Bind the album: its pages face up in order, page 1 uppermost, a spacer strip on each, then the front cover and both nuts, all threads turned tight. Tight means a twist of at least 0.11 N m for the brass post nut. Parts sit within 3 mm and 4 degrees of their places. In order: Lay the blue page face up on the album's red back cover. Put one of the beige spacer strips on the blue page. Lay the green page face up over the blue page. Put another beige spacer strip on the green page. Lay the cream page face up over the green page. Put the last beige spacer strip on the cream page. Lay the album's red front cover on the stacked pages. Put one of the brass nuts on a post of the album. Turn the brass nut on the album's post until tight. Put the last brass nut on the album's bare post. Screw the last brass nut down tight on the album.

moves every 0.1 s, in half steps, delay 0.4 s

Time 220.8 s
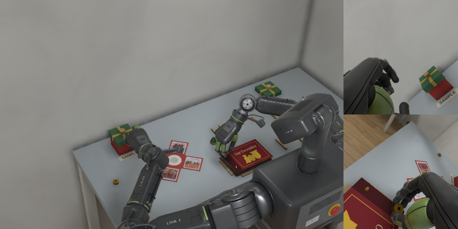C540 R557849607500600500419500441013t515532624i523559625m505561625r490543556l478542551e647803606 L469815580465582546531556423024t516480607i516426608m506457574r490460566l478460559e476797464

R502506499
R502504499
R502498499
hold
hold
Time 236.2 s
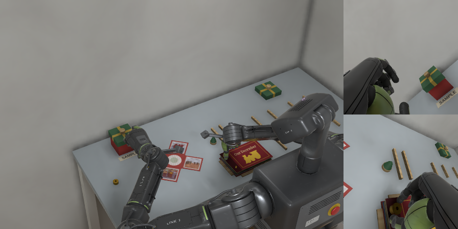C540 R557850607500600500512500599015t514526624i518566626m506545570r490541563l478540556e628814599 L469815580465582546531556423024t516480607i516426608m506457574r490460566l478460559e476797464

Rt510512498i493488496
Rt510506499i494491497
Rt510506499i495492497
Rt510506499i495492497
Rt511507498i495492496
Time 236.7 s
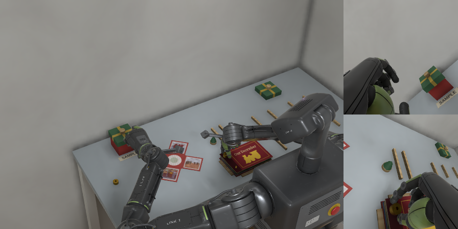C540 R557850607500600500512500599000t503537624i529556625m506545570r490541563l478540556e628814599 L469815580465582546531556423024t516480607i516426608m506457574r490460566l478460559e476797464

Rt511508497i495491496
Rt511509497i494490496
Rt511511496
Rt510512496i496489496
hold
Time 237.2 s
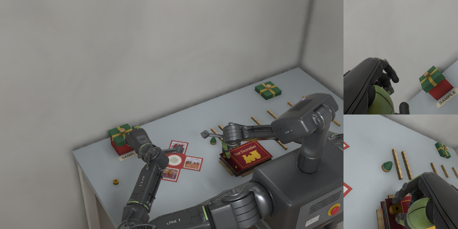C540 R557850607500600500512500599004t507533624i524559626m506545570r490541563l478540556e628814599 L469815580465582546531556423024t516480607i516426608m506457574r490460566l478460559e476797464

Rt503499500i498502500
Rt502496500i499505500
Rt501495500i499505500
Rt497497500i503503500
Rt490501500i509500500
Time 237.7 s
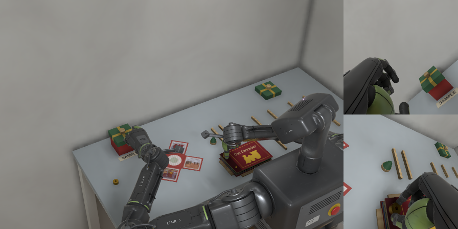C540 R557851607500600500512500599008t515530624i515561626m506545570r490541563l478540556e628814599 L469815580465582546531556423024t516480607i516426608m506457574r490460566l478460559e476797464

Rt486505500i513496500
Rt487507500i512493500
Rt495508499i506492499
Rt504510499i498490498
Rt509512499i493488497
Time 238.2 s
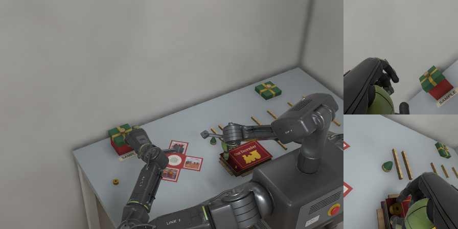C540 R557850607500600500512500599013t509527624i522565626m506545570r490541563l478540556e628814599 L469815580465582546531556423024t516480607i516426608m506457574r490460566l478460559e476797464

Rt511507499
hold
Rt510506499i495492497
R502500499t510507498i494491496
Rt510508497i494491495
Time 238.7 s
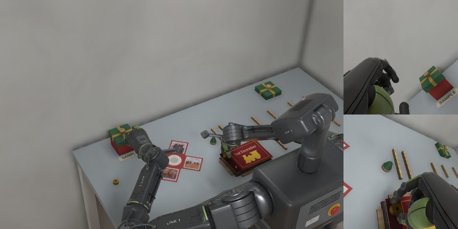C540 R557850607500600500512500599000t503537624i528556625m506545570r490541563l478540556e628814599 L469815580465582546531556423024t516480607i516426608m506457574r490460566l478460559e476797464

Rt510509496i494490495
Rt510511496i495490495
Rt509512496i495489496
Rt508513496
Rt503499500i498501500
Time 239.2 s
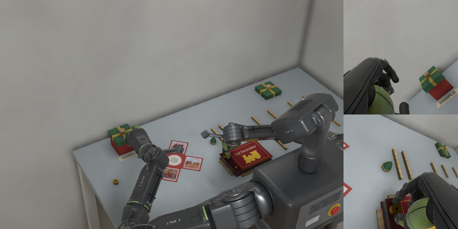C540 R557851607500600500512500599005t509532624i523559626m506545570r490541563l478540556e628814599 L469815580465582546531556423024t516480607i516426608m506457574r490460566l478460559e476797464

Rt501497500i499503500
Rt500495500i499505500
Rt498496500i501504500
Rt493499500i507502500
Rt487503500i512497500
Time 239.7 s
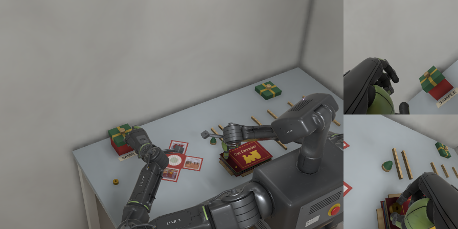C540 R557851607500600500512500599008t516530624i515562626m506545570r490541563l478540556e628814599 L469815580465582546531556423024t516480607i516426608m506457574r490460566l478460559e476797464

Rt486507500i513493500
Rt492508500i508493500
Rt500509500i500492499
Rt508511499i495489498
Rt510512498i493488496
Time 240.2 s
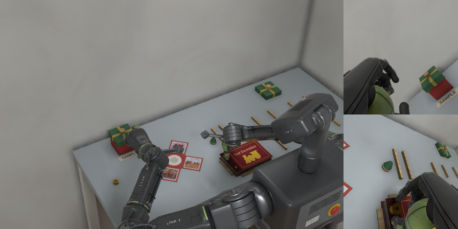C540 R557851607500600500512500599014t508527624i523565626m506545570r490541563l478540556e628814599 L469815580465582546531556423024t516480607i516426608m506457574r490460566l478460559e476797464

Rt510506499i495491497
Rt510506499i495492497
Rt510506498i495492496
Rt511507498i495492496
Rt511509497i494491496
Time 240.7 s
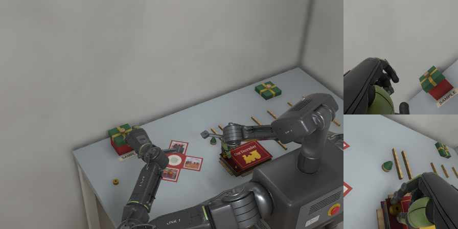C540 R557851607500600500512500599000t504537624i527556626m506545570r490541563l478540556e628814599 L469815580465582546531556423024t516480607i516426608m506457574r490460566l478460559e476797464

Rt511510497
Rt511511496i495490496
Rt510512496
Rt509513496
Rt503498500i498502500
